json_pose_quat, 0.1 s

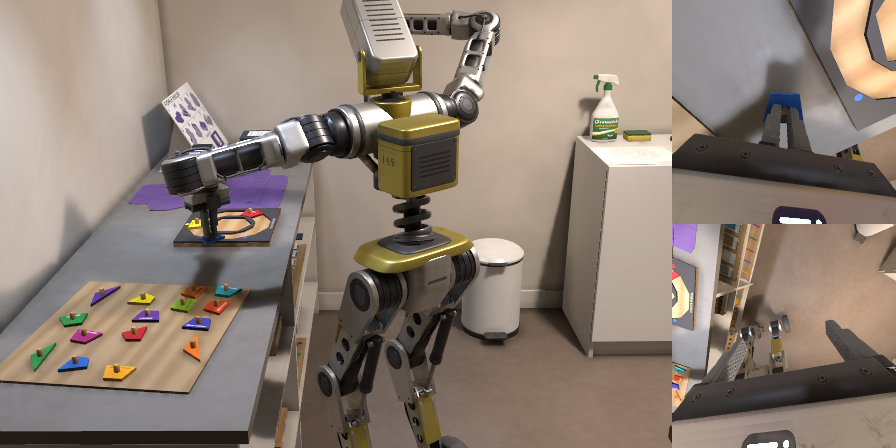R 394 -249 356, 0 0 -100, 0 -100 0, 110. L 361 354 77, 0 0 -100, 7 -100 0, 11. Base. Camera -1405 1116 794, 78 -51 -35, -56 -83 -3
{"right": {"position": [0.394, -0.249, 0.356], "rotation": [0.001, 1.000, 0.000, 0.000], "gripper": 0.110}, "left": {"position": [0.361, 0.354, 0.077], "rotation": [0.000, 0.999, 0.034, 0.000], "gripper": 0.011}, "base": [0.000, 0.000, 0.000]}

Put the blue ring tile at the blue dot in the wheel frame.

{"right": {"position": [0.394, -0.249, 0.355], "rotation": [0.000, 1.000, 0.000, 0.000]}, "left": {"position": [0.391, 0.302, 0.077], "rotation": [0.000, 0.999, -0.038, 0.000], "gripper": 0.000}}
